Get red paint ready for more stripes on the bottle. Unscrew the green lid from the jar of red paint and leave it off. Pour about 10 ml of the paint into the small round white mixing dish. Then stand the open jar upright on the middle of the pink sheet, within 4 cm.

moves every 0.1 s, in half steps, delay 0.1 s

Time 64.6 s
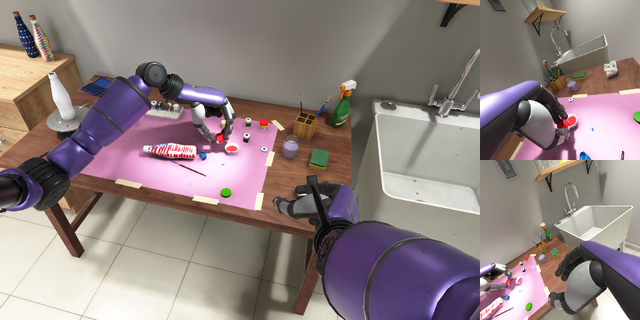C543 R537659389448558563583517553051t526543717i537621719m507621720r478621713l452625691e538529235 L481694496522597495409519463024t526445717i541396720m511393719r482425598l461427589e359667403

L411488515521522517500
L410492513519522518500
L412502513519522518500
L421516513516520517500
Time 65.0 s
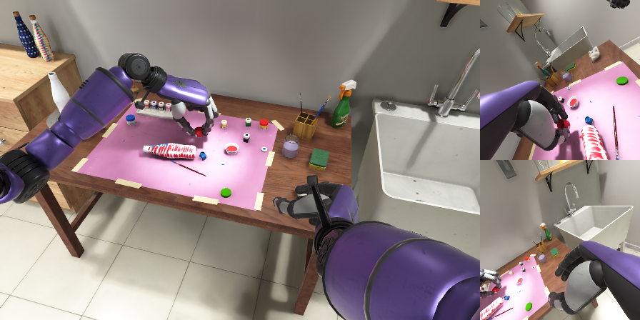C543 R537659389448558563583517553051t526543717i537621719m507621720r478621713l452625691e539529235 L461692501510599512403513481024t526445717i541396720m511393719r482425598l461427589e344663406

L447542508507512512500
L475562502501506506500
L491562500
L496546500
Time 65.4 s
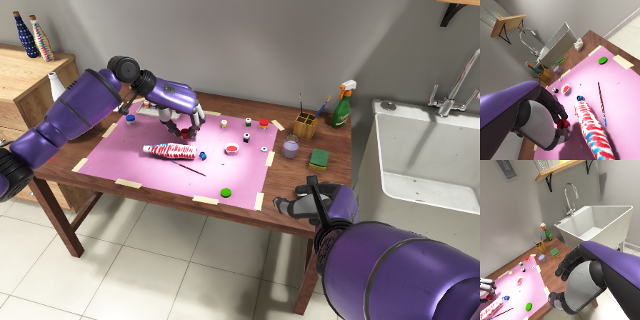C543 R537659389448558563583517553051t526543717i537621719m507621720r478621713l452625691e538529235 L449700504504598520400506492024t526445717i541396720m511393719r482425598l461427589e336663405

L497526499
L498516496
L498510496
hold
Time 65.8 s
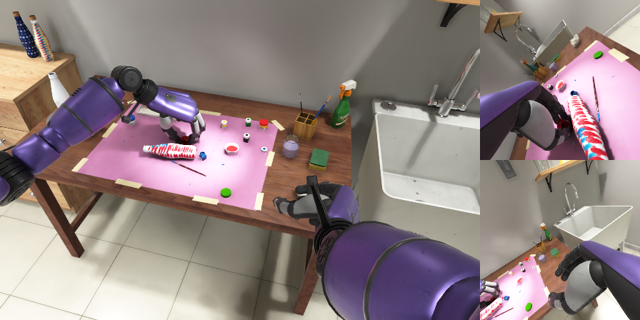C543 R537659388448558563583517553051t526543717i537621719m507621720r478621713l452625691e538529235 L449707504504598519400505492024t526445717i541396720m511393719r482425598l461427589e336664404

Lt501490498
Lt501489498
hold
Lt501494499i500503499m500503499
